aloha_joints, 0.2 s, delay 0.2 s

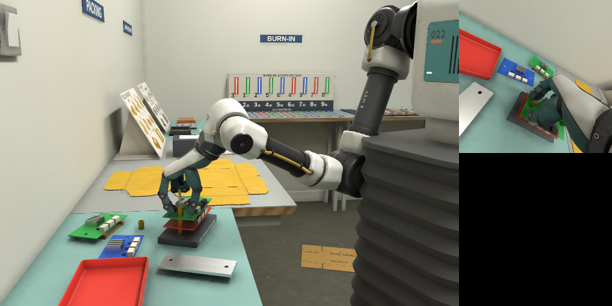R joints 17 -3 101 -25 -87 34, 498 -279 879, 0 0 -100, 77 -63 -1, 25, tips 15 26 124, 24 67 125, 6 67 125, -10 40 66, -21 39 60. Torso joints 364. Base. Camera 757 500 1190, -42 -88 -22, -90 43 0
[0.299, -0.051, 1.768, -0.440, -1.516, 0.590, 0.26, 0.015, 0.026, 0.124, 0.024, 0.067, 0.125, 0.006, 0.067, 0.125, -0.010, 0.040, 0.066, -0.021, 0.039, 0.060, 0.364, 0.000, 0.000, 0.000]

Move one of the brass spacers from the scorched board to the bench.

[0.299, -0.049, 1.770, -0.437, -1.517, 0.590, 0.17, 0.015, 0.030, 0.124, 0.024, 0.063, 0.125, 0.006, 0.063, 0.125, -0.010, 0.040, 0.067, -0.021, 0.039, 0.060, 0.364, 0.000, 0.000, 0.000]
